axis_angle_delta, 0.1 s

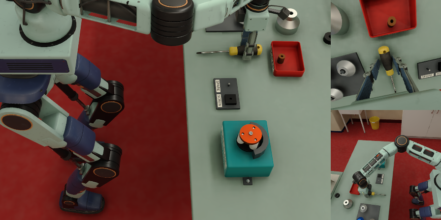R 596 85 785, -1 -1 -100, 4 -100 1, 45. Base. Camera 337 -857 1891, 1 54 -84, 100 0 1

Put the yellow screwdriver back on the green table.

position: 0.0 0.0 0.7; rotation: 0.18 0.56 -0.81 0.1; gripper: 4.9
base: 0.0 0.0 0.0
